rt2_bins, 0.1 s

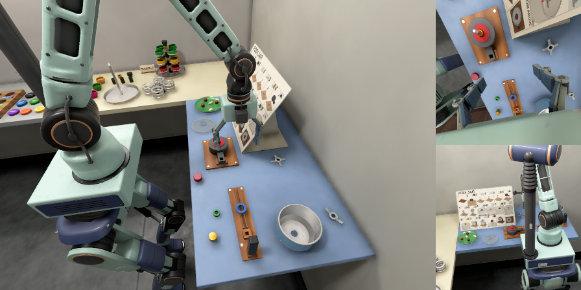R 430 74 943, 0 1 -100, 100 1 0, 120. Base. Camera 320 -415 1435, 6 71 -70, 99 -14 -5

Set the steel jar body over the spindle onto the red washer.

0 136 111 126 128 128 128 9 128 128 128
